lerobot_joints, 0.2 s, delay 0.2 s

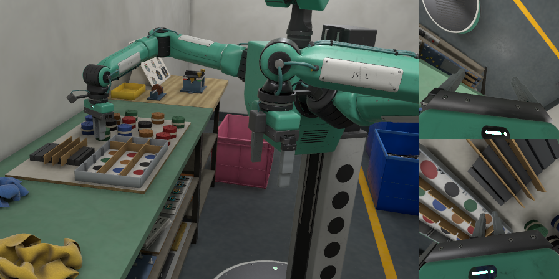R joints 100 49 -109 96 -85 78 17, 614 -294 87, -1 0 -100, 48 -88 0, 17. L joints 32 108 -16 126 113 -94 30, 357 466 268, 0 0 -100, 0 100 0, 110. Torso joints 572. Base. Camera 726 1153 594, -32 -89 -34, -95 32 5
{"right_j1.pos": 100.0, "right_j2.pos": 48.8, "right_j3.pos": -109.2, "right_j4.pos": 96.1, "right_j5.pos": -84.5, "right_j6.pos": 78.0, "right_j7.pos": 16.7, "right_grip.pos": 15, "left_j1.pos": 31.6, "left_j2.pos": 108.2, "left_j3.pos": -15.8, "left_j4.pos": 126.2, "left_j5.pos": 112.5, "left_j6.pos": -94.0, "left_j7.pos": 29.6, "left_grip.pos": 100, "t1.pos": 571.8, "forward.pos": 0.0, "left.pos": 0.0, "turn_left.pos": 0.0}

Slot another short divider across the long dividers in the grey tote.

{"right_j1.pos": 98.4, "right_j2.pos": 45.3, "right_j3.pos": -107.6, "right_j4.pos": 88.8, "right_j5.pos": -83.7, "right_j6.pos": 78.5, "right_j7.pos": -3.9, "right_grip.pos": 15, "left_j1.pos": 31.6, "left_j2.pos": 108.2, "left_j3.pos": -15.9, "left_j4.pos": 126.2, "left_j5.pos": 112.5, "left_j6.pos": -94.0, "left_j7.pos": 29.6, "left_grip.pos": 100, "t1.pos": 571.8, "forward.pos": -0.1, "left.pos": -0.1, "turn_left.pos": 0.0}
